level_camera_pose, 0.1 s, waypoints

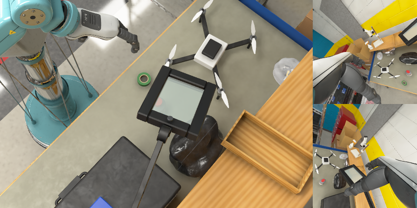R -89 804 417, 0 100 0, 100 0 6, 96, tips 36 0 125, 22 110 122, 4 111 125. L -139 833 813, 0 100 0, -100 0 -6, 96, tips 15 12 123, 21 -106 124, 4 -106 125. Camera 2627, 3 94 33, 100 -3 0
R478701354500600500600500506096t500500500i500500500m500500500 L465708453500600500400500494096t500500500i500500500m500500500

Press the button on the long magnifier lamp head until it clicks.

R478701354500600500600500506035t524601451i505535473m500540478
